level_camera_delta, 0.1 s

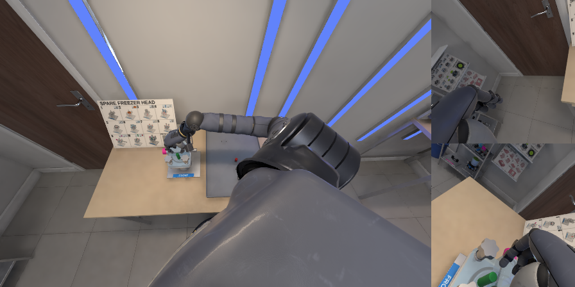R -184 587 344, -3 100 -1, -100 -3 -2, 17, tips 15 25 124, 15 69 125, 6 44 74, -10 40 66, -21 40 59. L -571 264 -161, 0 100 0, 74 0 -67, 96, tips 15 12 123, 21 -106 124, 4 -106 125, -13 -107 122, -28 -104 102. Base. Head -48 56. Camera 800, 0 83 55, 100 0 0

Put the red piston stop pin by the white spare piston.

R537484506500516499501t500499500i500501500m500500500l500500500 L500500500 B500500500
